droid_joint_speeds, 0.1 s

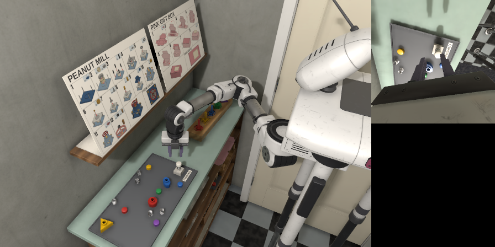R joints 52 100 -83 121 -80 93 -47, 648 56 122, 2 -4 -100, -89 -45 0, 35. Torso joints 609. Base. Camera 233 817 1015, 34 -69 -64, -90 -44 1

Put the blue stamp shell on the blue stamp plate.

[-0.49, -0.11, -0.22, -0.12, -0.14, -0.18, 0.30, 0.68, 0.000, 0.000, 0.000, 0.00]
